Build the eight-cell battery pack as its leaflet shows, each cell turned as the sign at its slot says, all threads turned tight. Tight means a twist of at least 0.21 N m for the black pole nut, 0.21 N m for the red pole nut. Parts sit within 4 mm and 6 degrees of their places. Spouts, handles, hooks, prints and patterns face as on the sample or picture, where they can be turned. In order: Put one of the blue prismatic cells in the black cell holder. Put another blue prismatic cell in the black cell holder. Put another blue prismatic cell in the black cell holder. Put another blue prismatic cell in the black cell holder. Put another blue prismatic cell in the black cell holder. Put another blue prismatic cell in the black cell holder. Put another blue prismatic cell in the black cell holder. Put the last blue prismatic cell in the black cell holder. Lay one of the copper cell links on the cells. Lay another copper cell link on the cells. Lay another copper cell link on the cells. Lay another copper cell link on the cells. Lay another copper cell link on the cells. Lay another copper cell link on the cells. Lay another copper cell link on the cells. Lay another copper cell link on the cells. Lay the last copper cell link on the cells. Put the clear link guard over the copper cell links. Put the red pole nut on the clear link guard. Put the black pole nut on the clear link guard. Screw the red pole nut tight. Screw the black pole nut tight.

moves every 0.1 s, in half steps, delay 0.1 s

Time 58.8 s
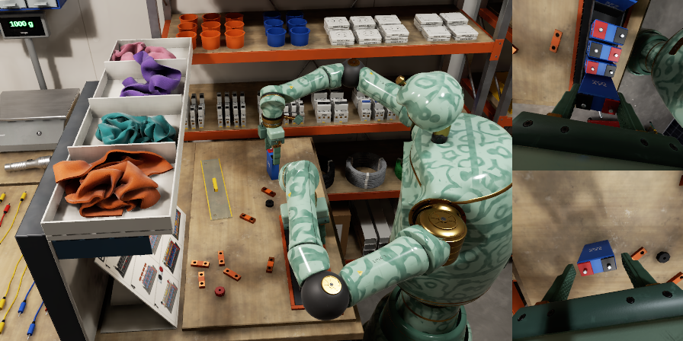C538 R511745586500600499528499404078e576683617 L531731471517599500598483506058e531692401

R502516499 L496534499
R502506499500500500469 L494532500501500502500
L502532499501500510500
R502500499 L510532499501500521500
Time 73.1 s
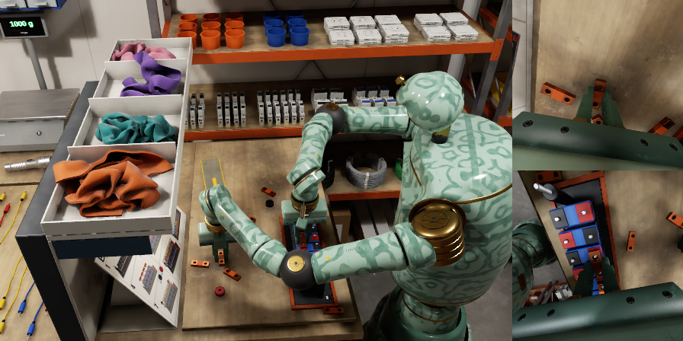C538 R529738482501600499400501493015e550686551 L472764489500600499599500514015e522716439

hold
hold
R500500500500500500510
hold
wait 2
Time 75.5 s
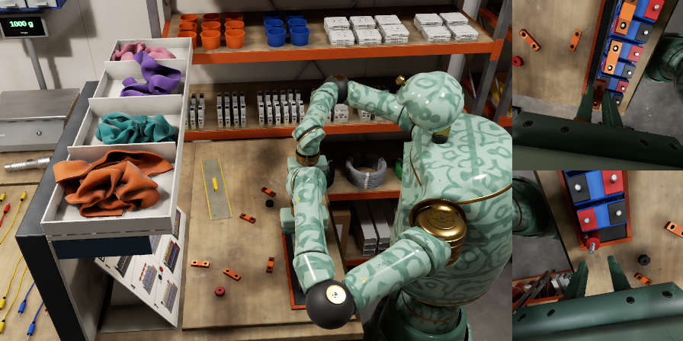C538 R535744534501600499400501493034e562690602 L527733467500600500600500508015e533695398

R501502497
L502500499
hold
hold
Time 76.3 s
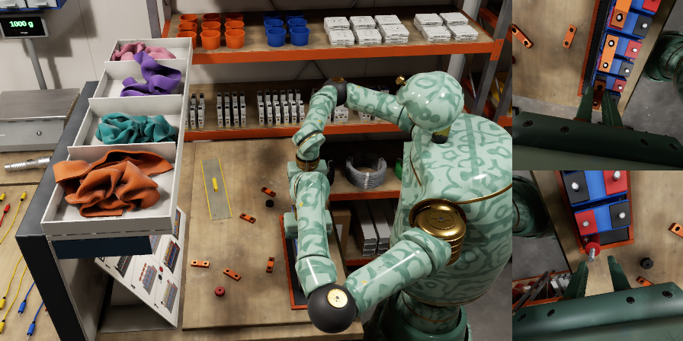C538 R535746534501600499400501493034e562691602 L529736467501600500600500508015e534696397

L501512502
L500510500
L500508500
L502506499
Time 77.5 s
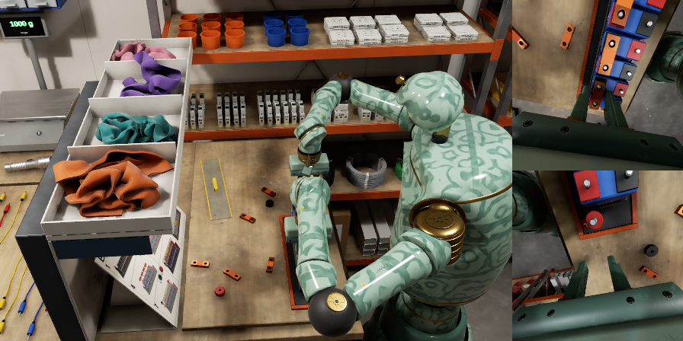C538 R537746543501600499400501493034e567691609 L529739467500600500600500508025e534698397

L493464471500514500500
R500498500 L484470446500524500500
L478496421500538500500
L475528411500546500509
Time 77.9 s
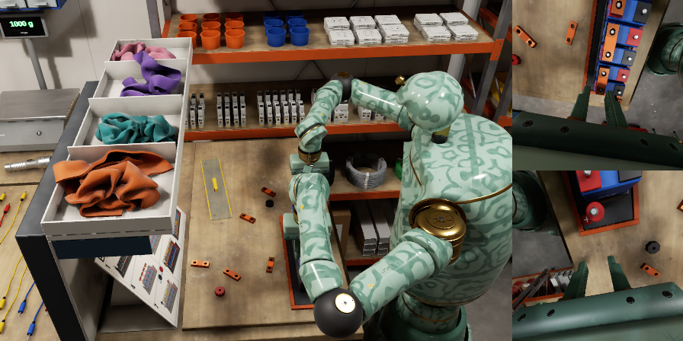C538 R538746544501600499400501493034e568691610 L527733461500600500600500498025e538695392

L478554425498540501500
L485562448498530501500
L493554473498518501500
L496540489
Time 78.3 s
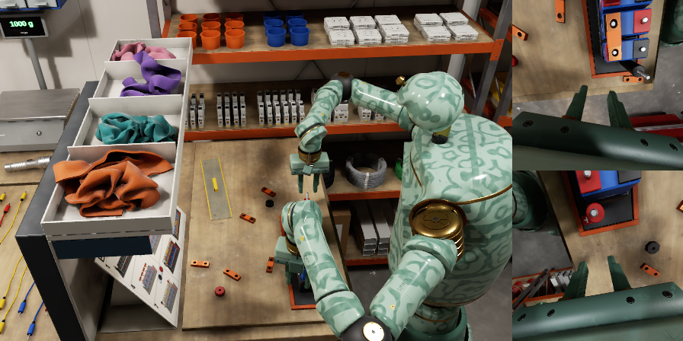C538 R538746544501600499400501493034e568691610 L523742446501600500596499470034e549701381

L499520498500502500500
hold
hold
hold
hold
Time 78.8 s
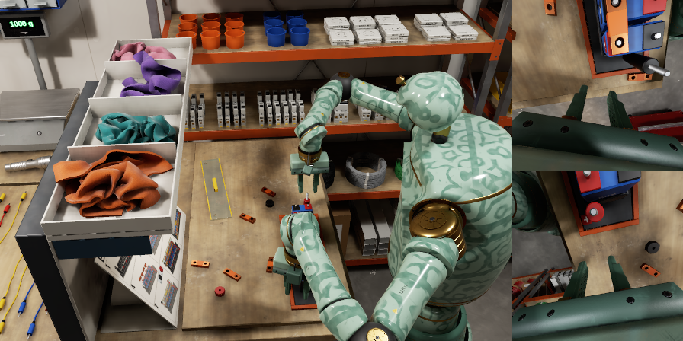C538 R538746544501600499400501493034e568691610 L522747445501600500594499467034e551703380

B501498504
B504492517
B508483535
L501500502 B512476551
L501500502 B514471562
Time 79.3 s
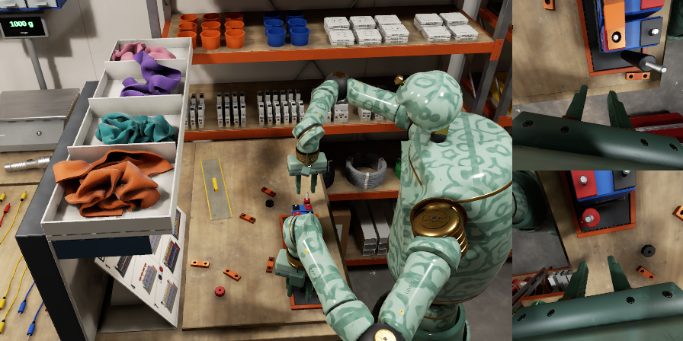C538 R535746542501600499401501488034e562691610 L524747443501600500596499472034e556703380

B516470566
B515471563
B513475554
B509481541
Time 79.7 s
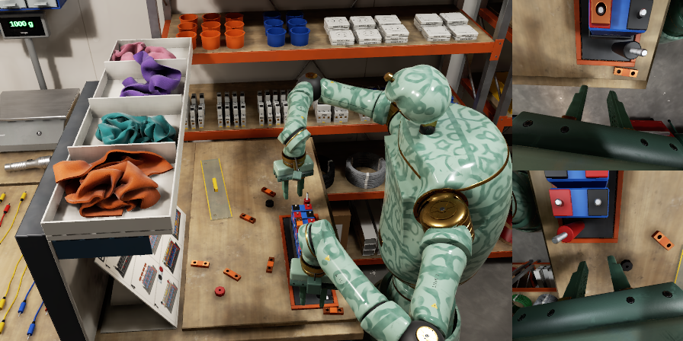C538 R524746537501600499405501470034e539691609 L532747437501600500599499489034e575703381

B505489523
hold
hold
hold
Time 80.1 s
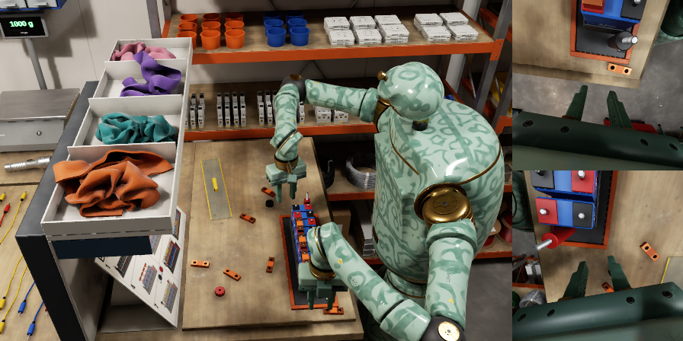C538 R520746535502600499407501463034e529691607 L536747435501600500600499497034e583703383

hold
R500496500 L502500502500500500529
R500476500 L516502512506500500500
R500452496500502500500 L530506522514500500500
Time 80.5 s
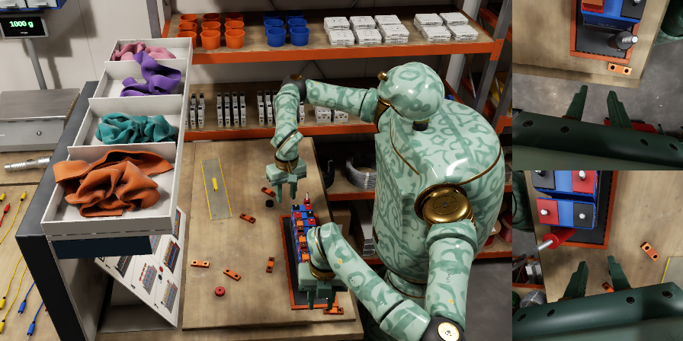C538 R520746535502600499407501463034e529691607 L536747436501600500600499497042e583703383

R496438480500506500500 L544514532522500500500
R490436456500512500500 L548522536528500500500
R481458422500522500500 L536526526522500500500
R473486396500532500500 L518524514512502500500
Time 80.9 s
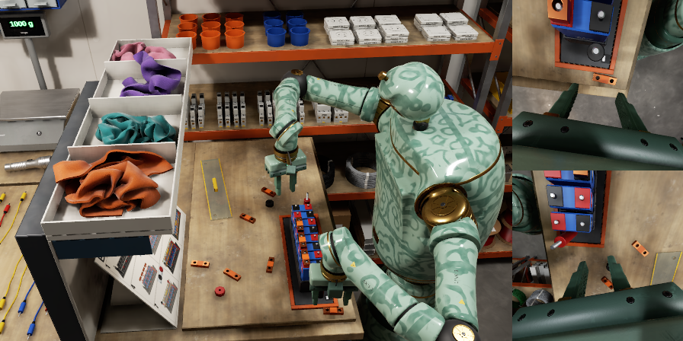C538 R519735530502600499406501467034e528684602 L544750442501599514600499497063e591703380

R469514382500538500500 L506516504
R469532380500540502500 L502506500502500498500
R473546382500540502500
R475554388500538502500
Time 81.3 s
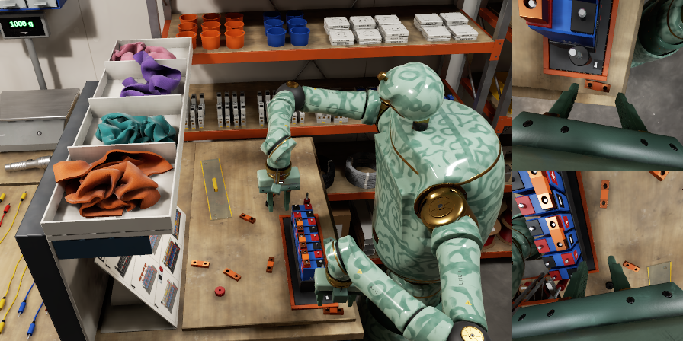C538 R513735507502600500400502491034e524685579 L546754443502598519600499496063e594703380

R477562402498532502500
R479564418498524502500
R488554446498516502500
R494542470
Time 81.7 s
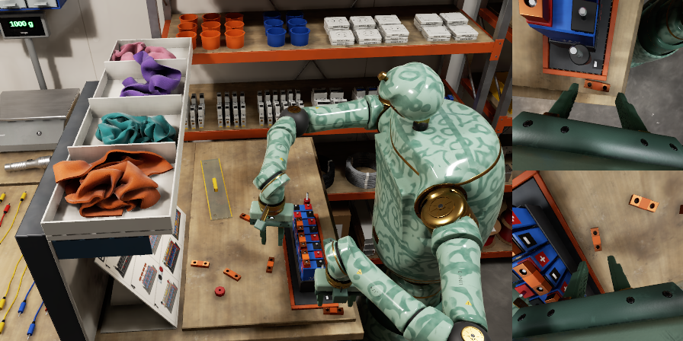C538 R509747487503600500401503515034e526693557 L546754443502598519600499497063e594703380

R498524490
R498510498500502502500
hold
hold
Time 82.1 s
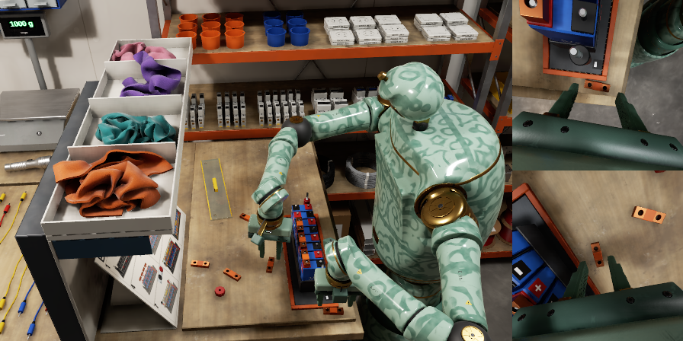C538 R508753483502600499402502518034e527697553 L546754443502598519600499497063e594702380

R502522500 L502522502
R502542502 L502544502
R502548500 L500548500
R500536500 L500536500
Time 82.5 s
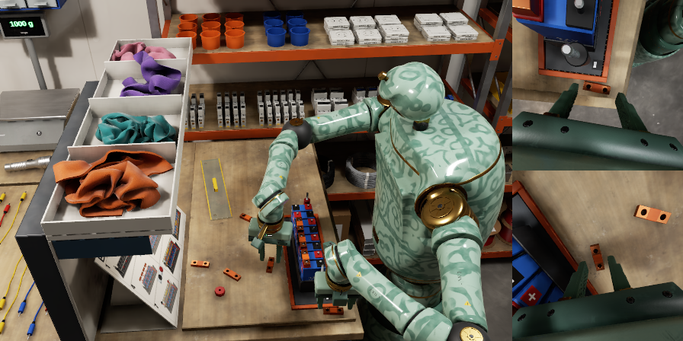C538 R508757483502600499402502519034e527700553 L546758443502598519600499497063e594704380

R502522500 L500520500
R500508502 L502508502
hold
hold
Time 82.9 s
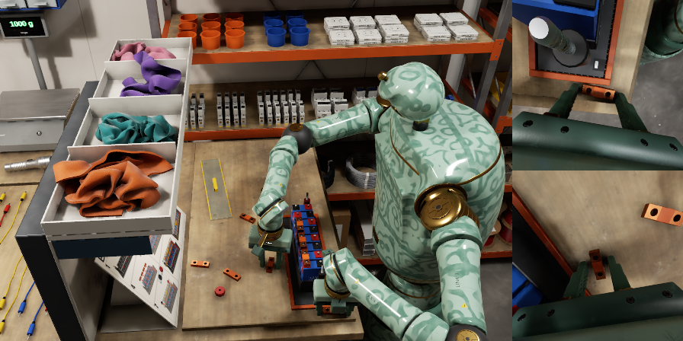C538 R508763483502600499402502519034e528703552 L546763443502598519600499497063e594705380

L500498500
R502500500498500500476 L500498500500500502482
L500500500
R500500500500500500500
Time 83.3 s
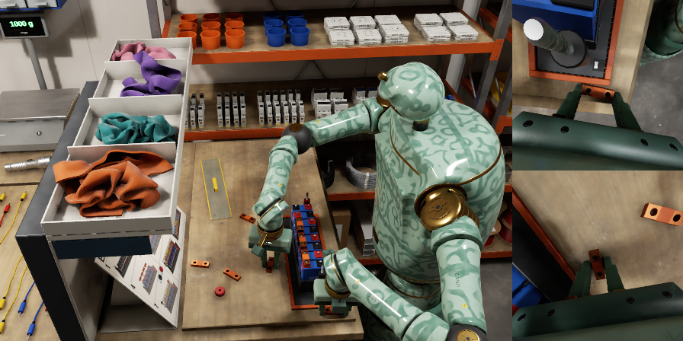C538 R508763483502600499402502519015e527703553 L546763443501598519600499497050e594705380

hold
L502500500500500500492
R502500500500500500493
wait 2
R502476502
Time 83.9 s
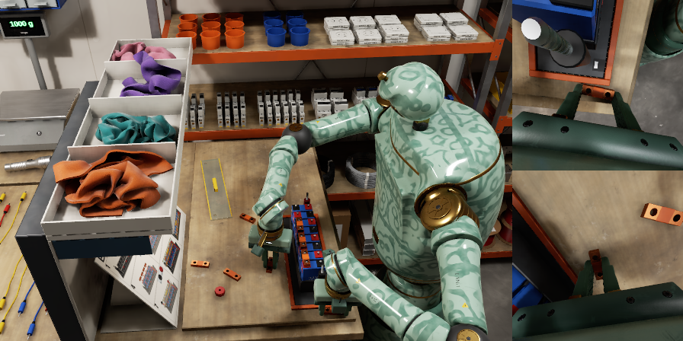C538 R508763483502600499402502519015e527703553 L546763443501598519600500497050e595705380

R502450504500498500500
R506418512500494500500
R516400526500492500500
R528394544500486500500
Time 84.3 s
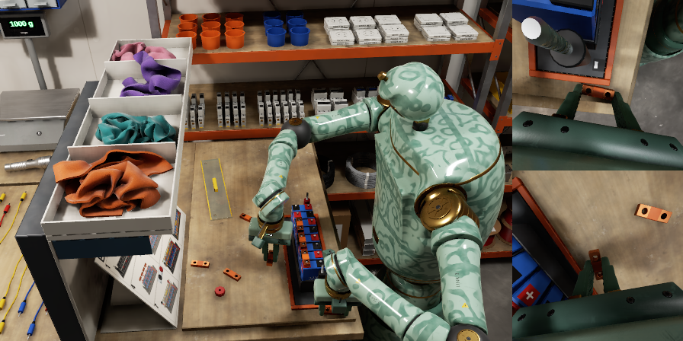C538 R508754484501600499401502517015e526697554 L546763443501598519600500497050e595705380

R541402562500482498500
R551418578502478498500
R559438589502476498500
R561464589502478498500
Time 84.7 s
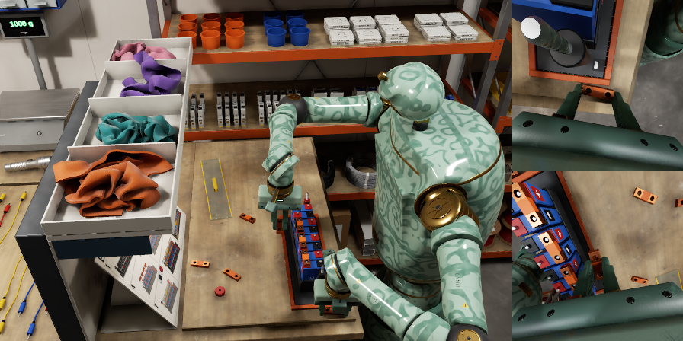C538 R516734496501600499400501505015e524685568 L546763443501598519600500497050e595705380

R555490582502482498500
R538512558502488498500
R522522532
R510518512500498500500
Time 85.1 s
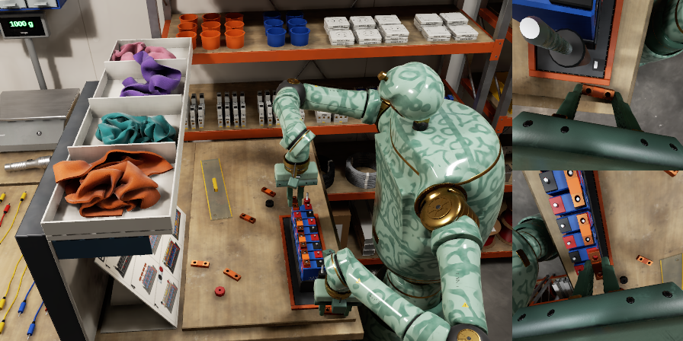C538 R526731512501600499400501492015e524683584 L546763443501598519600499497050e595705380

R504508504500498500500 L500500500
R502500502
hold
R500500500
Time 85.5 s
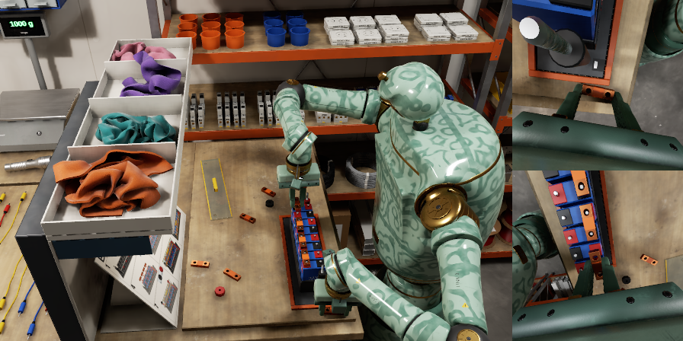C538 R527733513501600500400501491015e524685586 L546763443501598519600499496050e595705380

R500506500500502500500
R502514500498504500500
R502516500
R500512500
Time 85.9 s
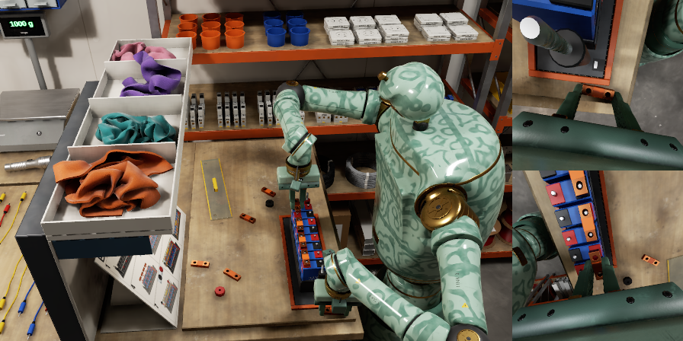C538 R527735513501600499400501492015e524686586 L546763443501598519600499497050e595705380

R500510500
R500510500
R500510500
R500506500
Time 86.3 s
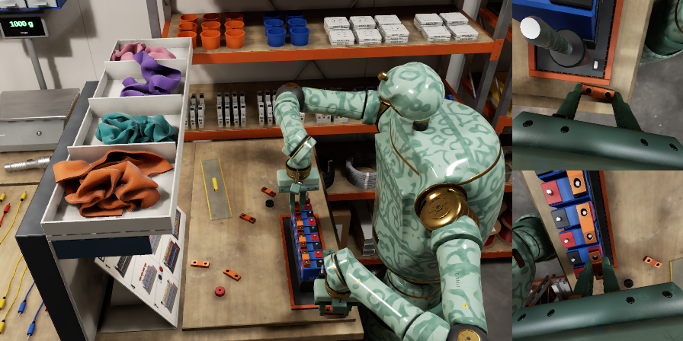C538 R527737513501600499400501492015e524688586 L546763443501598519600499497050e595705380

hold
hold
R502500500500500500510 L500478500
L500454500
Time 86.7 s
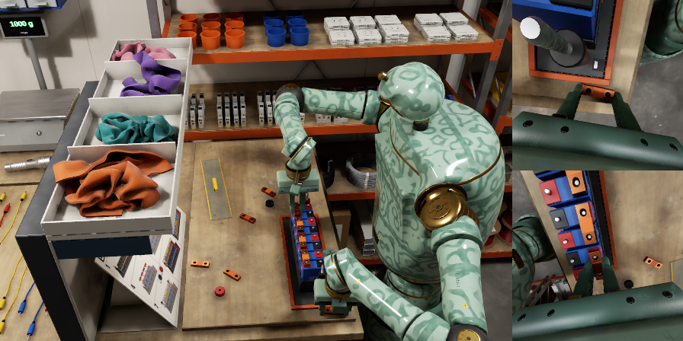C538 R527738513501600499400501492015e524688586 L546763443501598519600499497050e595705380

R502498502 L500420500
R500492502 L500396502500502498500
R498476502500496500500 L500382506500514498500
R492462504500492500500 L498384514500528500500
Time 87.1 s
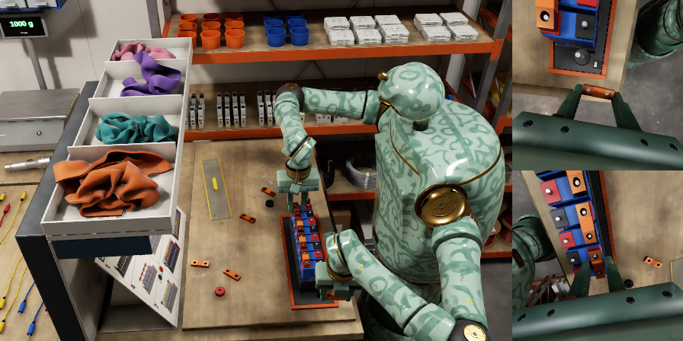C538 R527737514501600499400501492025e524688587 L546746443502598519600499495050e594701380

R470462514500482500500 L494402528500548500500
R444474528500466500509 L490424544500564498500
R418502541500446500500 L486450554500572498500
R402528549500432502500 L485472558502576500500e408490545
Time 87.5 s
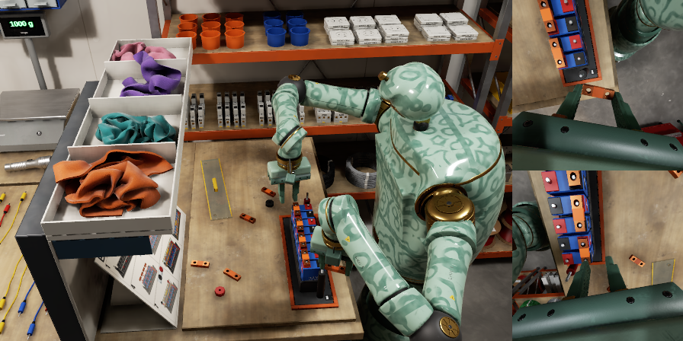C538 R519731517502600499403501474034e525682589 L544727450509598518592499460050e580699383

R400550549500424502500 L485490558502576500500e420482545
R406562547500424502500 L484500556500576500500e428476545
R418570543500436502500 L484508556500576500500e434476547
R432570535500450502500 L484514556502574500500e438486551
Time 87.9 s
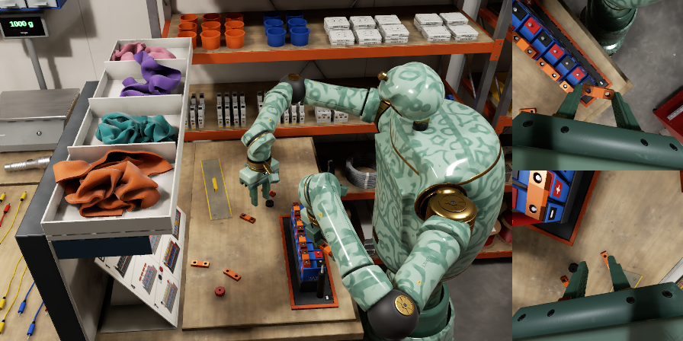C538 R499742527502600499429501429034e526684594 L541725462517598510557499418050e562695393

R456558522500468502500 L484522556502568502500e442492554
R478542510500482502500 L486528552502558502500
R494522502 L490530540502542502500
R500508500 L494528526500528500500e476518526
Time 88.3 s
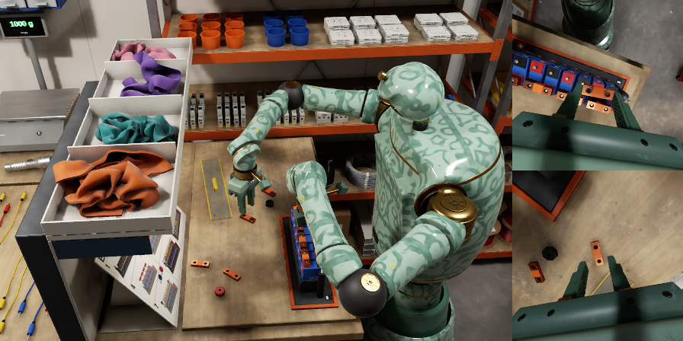C538 R490753531502600499445500416034e525689594 L537731473521598502514500401050e550694404

L496516512e490506510
hold
hold
hold
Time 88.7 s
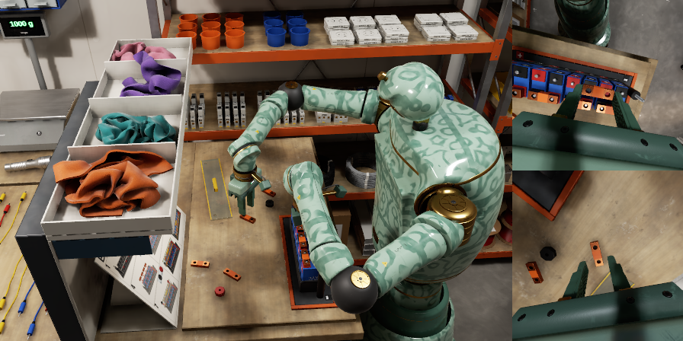C538 R490753531501600499445500416034e525690594 L536734475521598501505500400050e546696408

L502498500500500500500
hold
R502512500 L502502500500502502500
R504534498 L500510498500502506500
R504546498 L500516498500500506500
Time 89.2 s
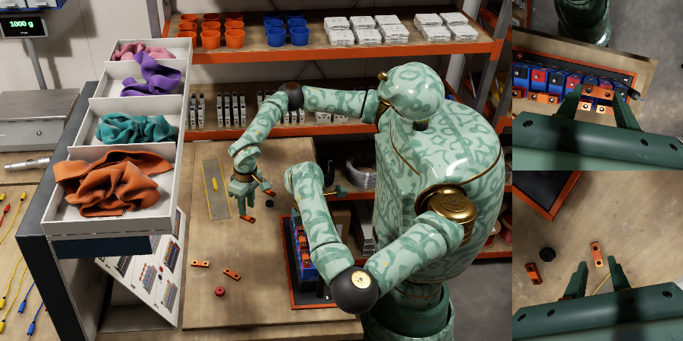C538 R491755530501600499445500416034e525690594 L537734475520598501505500400050e547696408

R502542500 L500514500
R502528502 L502512500
R502514500 L502510502
R500504500500500500476 L502508500
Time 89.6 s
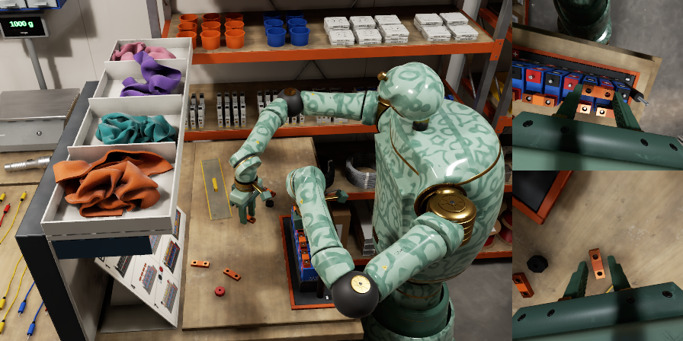C538 R491763530501600499445500416034e525695594 L536737475518598501505500400050e547699407

R500500500 L502506500
L500504500
L500502500
hold
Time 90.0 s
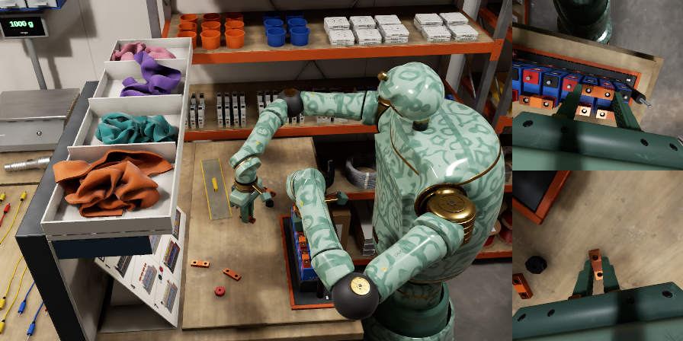C538 R491763530501600499445500416015e525696594 L537739475518598501505500400050e547700407

R502500500502500500493
hold
hold
hold
R502478500500502500500 L502500500500500500510
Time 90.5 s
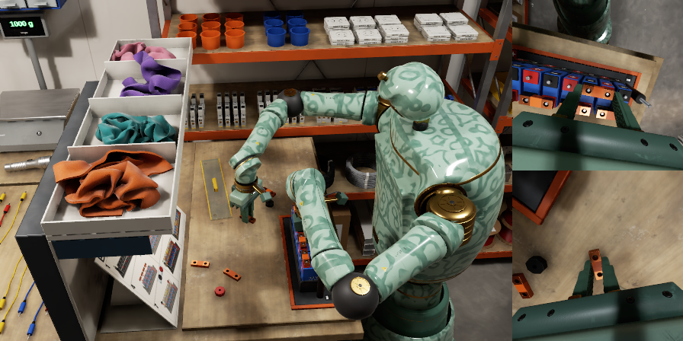C538 R491763530501600499445500416015e525696593 L537739475518598500505500400050e547700407

R504452498500506500500 L502498500
R516420492500514500500
R534402482500524500500 L500494500
R558400470500536500500 L498478500500502502500
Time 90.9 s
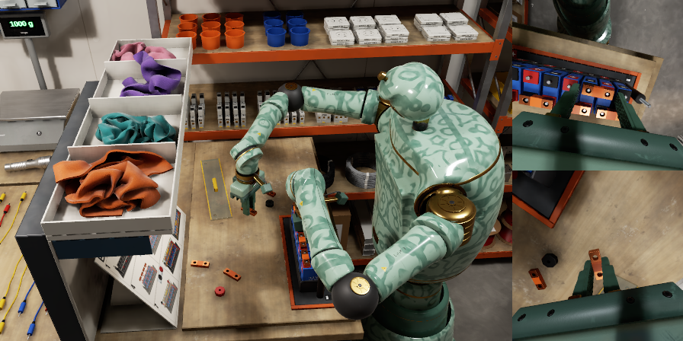C538 R493752529501600499439500420015e525691594 L537738475518598500505500400060e547700407

R576410459500546500500 L492464500500504502500
R590426451500554500500 L464462500500512502500
R598442447500560498500 L432472501500520504500e484474520
R606458443500562498500 L402494499500530508500e480484526
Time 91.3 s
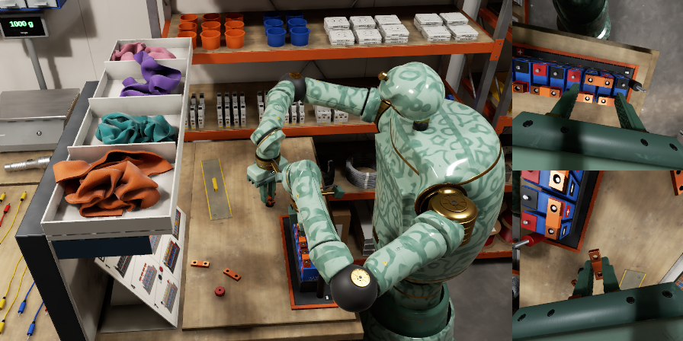C538 R509734521500600499416500445015e526682592 L531732475517599500499500400060e546695409

R607470441500560498500 L384516499502538512474e474508538
R604488443500552500500 L378532499502544512500e472536544
R590504449500542500500 L378542499504546514500e474548546
R564518465500528498500 L382550499504546514500
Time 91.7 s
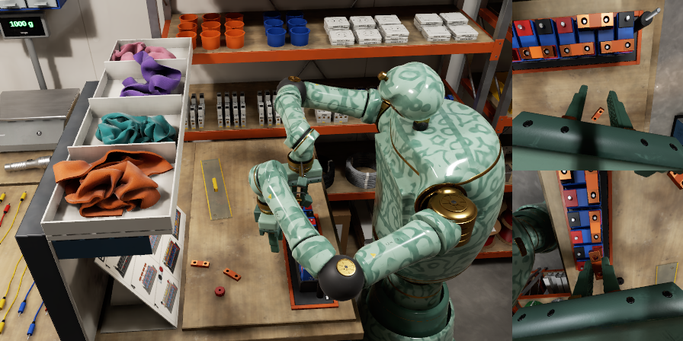C538 R530729510500600500402500482015e525681583 L508736475510599497472500404034e541696416

R538524480498516498500 L386556499504542512500
R516516492 L398562501504536510500
R506506498 L416562501504528510500
R502500500500500500500 L446554498502518508500
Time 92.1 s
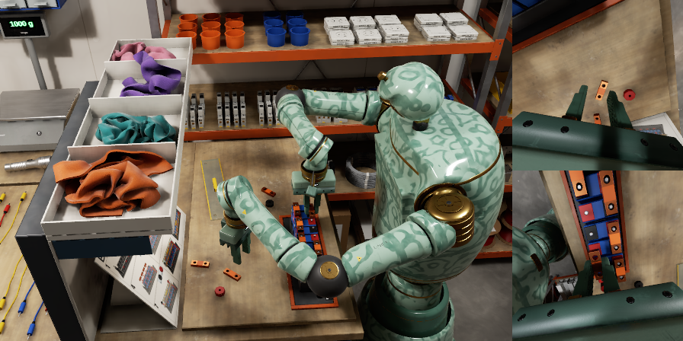C538 R537733506501600500400501493015e524685578 L485747475504600499446501416034e537709428

L472542498500510506500
L490522500
L498508502
hold
